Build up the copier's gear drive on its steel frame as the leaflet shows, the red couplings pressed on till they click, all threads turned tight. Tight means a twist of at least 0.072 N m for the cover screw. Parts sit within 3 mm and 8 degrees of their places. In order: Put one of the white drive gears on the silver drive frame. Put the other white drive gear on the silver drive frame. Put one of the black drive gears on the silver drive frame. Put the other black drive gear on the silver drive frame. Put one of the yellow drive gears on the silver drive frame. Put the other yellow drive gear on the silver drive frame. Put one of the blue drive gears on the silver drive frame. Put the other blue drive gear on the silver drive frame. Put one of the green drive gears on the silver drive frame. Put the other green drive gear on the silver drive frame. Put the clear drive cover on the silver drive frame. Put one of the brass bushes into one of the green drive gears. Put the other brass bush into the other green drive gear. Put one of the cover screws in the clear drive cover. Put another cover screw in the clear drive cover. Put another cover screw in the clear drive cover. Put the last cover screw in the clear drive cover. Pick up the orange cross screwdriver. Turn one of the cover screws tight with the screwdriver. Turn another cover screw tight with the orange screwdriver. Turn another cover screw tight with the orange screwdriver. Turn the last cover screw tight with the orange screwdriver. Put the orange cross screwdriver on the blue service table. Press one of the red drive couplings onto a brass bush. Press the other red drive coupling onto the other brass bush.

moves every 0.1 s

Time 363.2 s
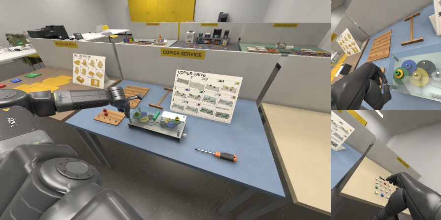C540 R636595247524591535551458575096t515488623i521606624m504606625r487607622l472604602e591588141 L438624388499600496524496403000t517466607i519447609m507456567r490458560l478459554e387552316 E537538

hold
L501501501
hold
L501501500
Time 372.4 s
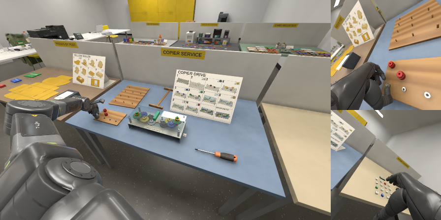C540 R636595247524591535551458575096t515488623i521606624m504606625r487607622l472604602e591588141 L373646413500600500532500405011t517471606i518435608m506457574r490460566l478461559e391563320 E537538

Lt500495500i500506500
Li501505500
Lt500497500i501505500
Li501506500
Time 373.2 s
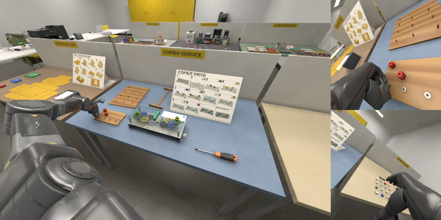C540 R636595247524591535551458575096t515488623i521606624m504606625r487607622l472604602e591588141 L373646413500600501532501405000t517465607i519446609m506457574r490460566l478461559e391563320 E537538

Lt501498498i501503498m500500499r500500499l501500499
Lt501497497i501504497m500500497r500500497l501500497
Lm500500497
Lt500496498m500500497r500500497l501500497
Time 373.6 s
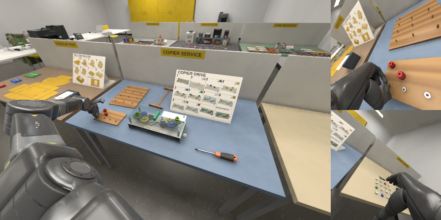C540 R636595247524591535551458575096t515488623i521606624m504606625r487607622l472604602e591588141 L373646413500600500532500405000t518465606i519447608m506457571r490460563l479461557e391563320 E537538

Lm500500497r500500497
Lm500500497l500500498
Lt500497499i501504499m500500497r500499497l500499498
L502498501m500500497
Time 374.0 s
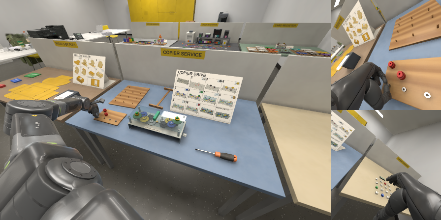C540 R636595247524591535551458575096t515488623i521606624m504606625r487607622l472604602e591588141 L373646413500600500532500405000t518465606i519447608m506457567r490460560l479460554e391563320 E537538

L502496501m500499498l500499499
L501492500t500496498i500503498r500499499l500499499
L501488500
L501486500
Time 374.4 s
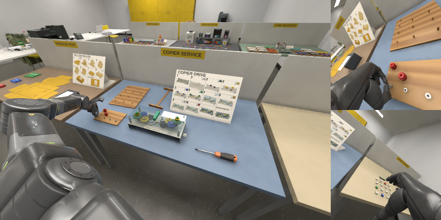C540 R636595247524591535551458575096t515488623i521606624m504606625r487607622l472604602e591588141 L373643413500600500532500405000t518465606i519447608m506456566r490459559l479459553e390561320 E537538

L502486500
L501489500
Lr499499499
Lm500500499
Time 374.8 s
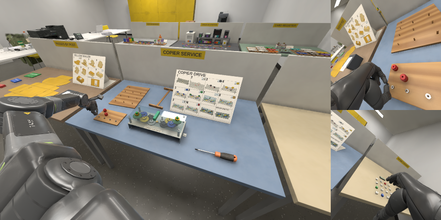C540 R636595247524591535551458575096t515488623i521606624m504606625r487607622l472604602e591588141 L373639413500600500532500405000t518465606i519447608m506456566r490458558l479459553e389559319 E537538

Li501504497
hold
L502498500
L507495501
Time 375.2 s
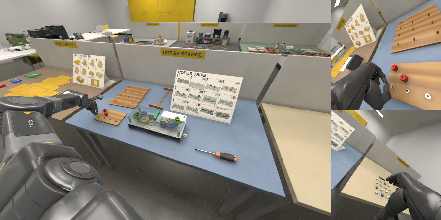C540 R636595247524591535551458575096t515488623i521606624m504606625r487607622l472604602e591588141 L373639413500600500532500405000t518465606i519447608m506456565r490458558l478459553e389559319 E537538

L514492501
L530488501
L545485501501499499500
L555484502
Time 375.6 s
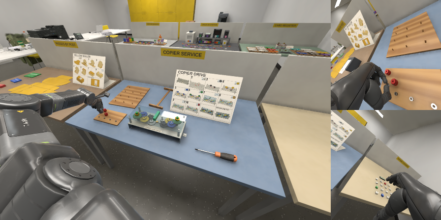C540 R636595247524591535551458575096t515488623i521606624m504606625r487607622l472604602e591588141 L387635413501600501533501406000t518465606i519447608m506456565r490458558l478459553e388556318 E537538

L556484502501500499500
L555485502501500499500
L554485502501500499500
L554486502501500499500
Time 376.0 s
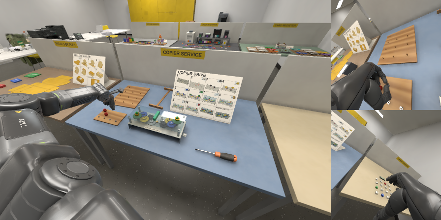C540 R636595247524591535551458575096t515488623i521606624m504606625r487607622l472604602e591588141 L409629414502600503533502406000t518465606i519447608m506456565r490458558l478459553e389556318 E537538

L555486502501500499500
L555485502501500499500
L555485502
L554486502501500499500
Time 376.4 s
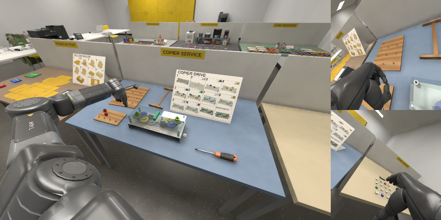C540 R636595247524591535551458575096t515488623i521606624m504606625r487607622l472604602e591588141 L431623414503600504533503406000t518465606i519447608m506456565r490458558l478459553e393563323 E537538

L553487502e519517516
L543490501501500500500e518514514
L531494501e514510510
L516501500
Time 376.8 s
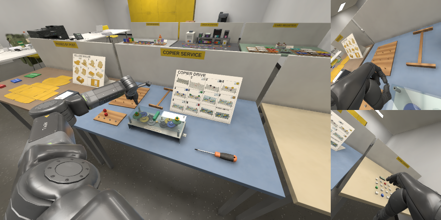C540 R636595247524591535551458575096t515488623i521606624m504606625r487607622l472604602e590588141 L446619415503600506533505406000t518465606i519447608m506456565r490458558l478459553e400570328 E537538

L506504500
L501504500
L500503500
hold
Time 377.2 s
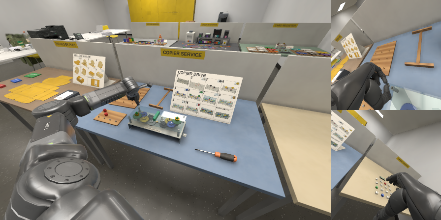C540 R636595247524591535551458575096t515488623i521606624m504606625r487607622l472604602e591588141 L447621415503600506533504406000t518465606i519447608m506456565r490458558l478459553e401570329 E537538

hold
hold
hold
hold
hold
L500500500
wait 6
L501500500500501499500
L501502500498501499500
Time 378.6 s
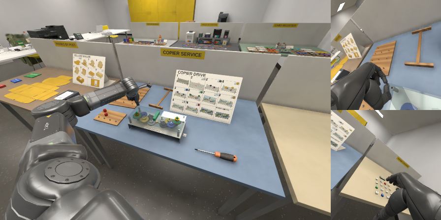C540 R636595247524591535551458575096t515488623i521606624m504606625r487607622l472604602e591588141 L447622415504600506532504405000t518465606i519447608m506456565r490458558l478459553e401570329 E537538

L501504500498501499500
L501504500
L501504500
L500503500
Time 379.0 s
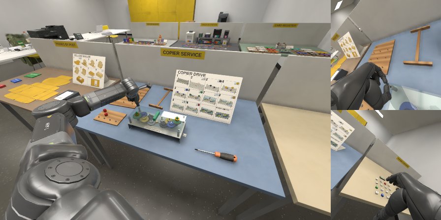C540 R636595247524591535551458575096t515488623i521606624m504606625r487607622l472604602e591588141 L447623414505600504532502405000t518465606i519447608m506456565r490458558l478459553e401571329 E537538

L501503500
Lt501496498i500504498l500500499
L501501500
hold
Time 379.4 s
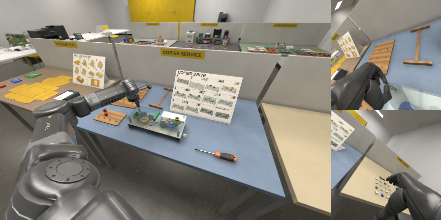C540 R636595247524591535551458575096t515488623i521606624m504606625r487607622l472604602e591588141 L447624414505600504532502405000t518465606i519447608m506456565r490458558l478459552e401571329 E537538

L500501500
hold
L500501501t500497499i500502499m500500501r500500501l501500501
Lm500500502l501500502
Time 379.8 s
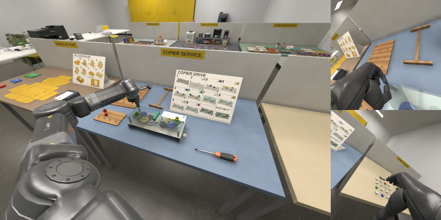C540 R636595247524591535551458575096t515488623i521606624m504606625r487607622l472604602e591588141 L447625415505600504532502405000t518465606i519447609m506456565r490458558l478459552e401571329 E537538

L501501500r500501502
L501501500i501503498m500500502
L501501500
L501501500
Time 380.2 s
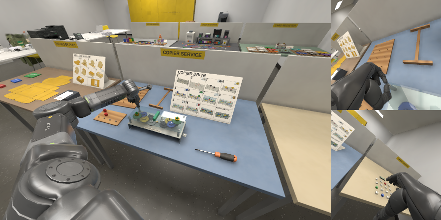C540 R636595247524591535551458575096t515488623i521606624m504606625r487607622l472604602e591588141 L447625415505600504532502405000t518465606i519447609m506456567r490459560l478459554e401571329 E537538

L501501500
L501501500
L500501500
L500502500
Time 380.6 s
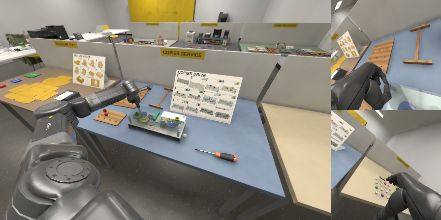C540 R636595247524591535551458575096t515488623i521606624m504606625r487607622l472604602e591588141 L447626414505600504532502405000t518466607i519447608m506456567r490459560l478459554e401571329 E537538

hold
hold
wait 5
L501499501499507500500
L501500502499514500500
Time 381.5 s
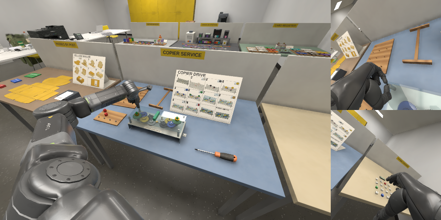C540 R636595247524591535551458575096t515488623i521606624m504606625r487607622l472604602e591588141 L447626414505600503529502404000t518466607i519447608m506456567r490459560l478459554e401571329 E537538

L501500502499519500500
L501499502500518500500t500497499i500502499l500501501
L501499502500512500500t500499500i500501500l500500501
Lt500501500i500499500l500499500
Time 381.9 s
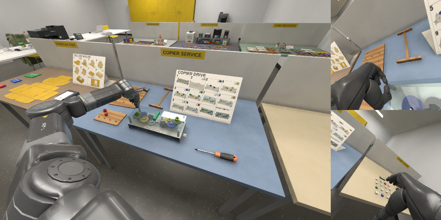C540 R636595247524591535551458575096t515488623i521606624m504606625r487607622l472604602e591588141 L447626415505600502506501400000t518466607i519447608m506456567r490459560l478460554e399569327 E537538

Lt500501500i500498500l500499499
Lt500502499i500497500
Lt500503500i500497500
Lt500505500i499493500m500500501r500500501l501501501
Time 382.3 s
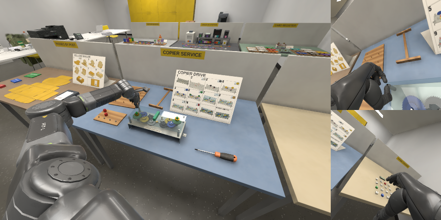C540 R636595247524591535551458575096t515488623i521606624m504606625r487607622l472604602e591588141 L447626415505600502506501400003t518469607i519445608m506456567r490459560l478459554e398569327 E537538

Li499491500m500501504r500500502l500500502
Lt500501500i499493500m500501505r500499503l500500502
Lt500499500i499497500m500500504r500499503l500500502
Li499498500m500500503r500500502
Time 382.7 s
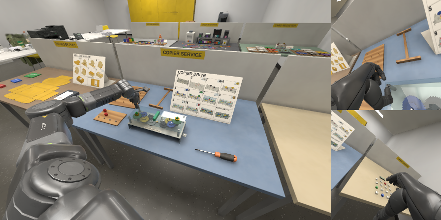C540 R636595247524591535551458575096t515488623i521606624m504606625r487607622l472604602e591588141 L447626415505600502506501400010t518471607i518436608m506457573r490458563l478459556e398569327 E537538

L501499500r500500502l500500502
L501497500
L501493500r500501501
L500490500r500501501l501501501
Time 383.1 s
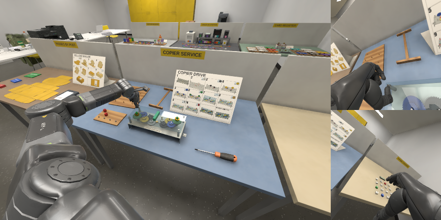C540 R636595247524591535551458575096t515488623i521606624m504606625r487607622l472604602e591588141 L447625415505600502506501400010t518471607i517435608m506457574r490459565l478459558e398569327 E537538

L500489500
L500491500r500501501
L501495500
Ll500501501
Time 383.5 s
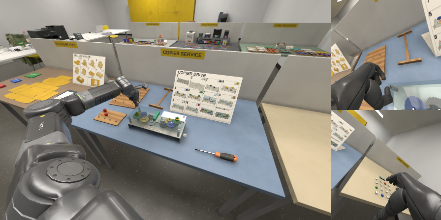C540 R636595247524591535551458575096t515488623i521606624m504606625r487607622l472604602e591588141 L447622415505600502506501400010t518471607i517435608m506457574r490460566l478461559e398568327 E537538

hold
hold
Ll501500500
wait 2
L501495500t500502500i500499500
L501492500498499501500
L501493500497498503500
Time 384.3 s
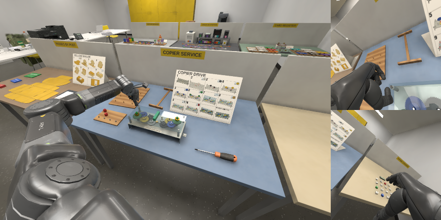C540 R636595247524591535551458575096t515488623i521606624m504606625r487607622l472604602e591588141 L447620415504600500507500400012t518472607i517434608m506457574r490460566l479461559e398568327 E537538

L502499499496497505500
L501503500497498504500
L501505500
L500504500
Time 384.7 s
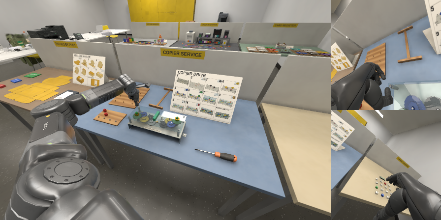C540 R636595247524591535551458575096t515488623i521606624m504606625r487607622l472604602e590588141 L447621414500600497509497400012t518473607i517434608m506457574r490460566l479461559e401570329 E537538

hold
hold
L501500500
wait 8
Lt500501501i500498502
Lt500506508i498491510
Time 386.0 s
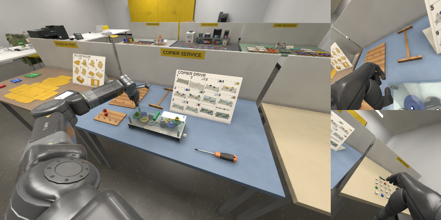C540 R636595247524591535551458575096t515488623i521606624m504606625r487607622l472604602e591588141 L447622414500600497509497400013t518473607i517433609m506457574r490460566l479461559e401570329 E537538

Lt501520516i497477516
Lt500530515i498470512
Lt498530507i500476505
Li501486499
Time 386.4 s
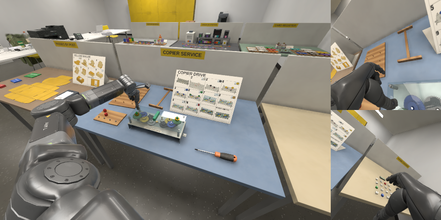C540 R636595247524591535551458575096t515488623i521606624m504606625r487607622l472604602e591588141 L447622414500600497509497400060t518503625i515401625m506457574r490460566l479461559e401570329 E537538

Lt498509498i501494499
hold
hold
hold
